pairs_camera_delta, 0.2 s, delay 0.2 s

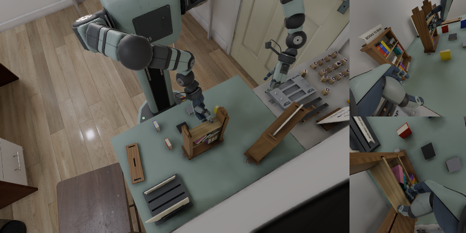R 140 21 791, 65 73 -23, -3 33 94, 18, tips 13 24 105, 20 55 105, 5 55 105, -8 34 55. L 407 -140 877, -21 41 89, 13 -89 44, 38, tips 13 -5 105, 13 -73 106, 6 -36 62, -8 -34 56. Base. Camera 891, -9 -45 -89

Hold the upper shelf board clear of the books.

R: position x=+0 y=+0 z=+0 grip=-11 thumb thumb_x=+0 thumb_y=+7 thumb_z=+0 index index_x=+0 index_y=-4 index_z=+1 middle middle_x=+0 middle_y=-5 middle_z=+0 ring ring_x=+0 ring_y=+0 ring_z=+0 | L: position x=+0 y=+0 z=+0 grip=+1 thumb thumb_x=+0 thumb_y=+0 thumb_z=+0 middle middle_x=+0 middle_y=+0 middle_z=+0 ring ring_x=+0 ring_y=+0 ring_z=+0 | base forward=+0 left=+0 turn_left=+0.0
